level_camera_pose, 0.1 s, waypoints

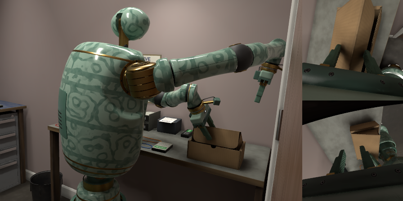R 459 133 992, -18 98 9, -45 0 -89, 36. L 267 282 977, 54 81 22, -40 48 -78, 57. Base. Camera 410, 1 16 99, 100 -5 0
R615533498482598509455500411036 L567571494554581522460548422057 B500500500

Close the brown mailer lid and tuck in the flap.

R615533498481598510455500411036 L566573494554581523460548422056
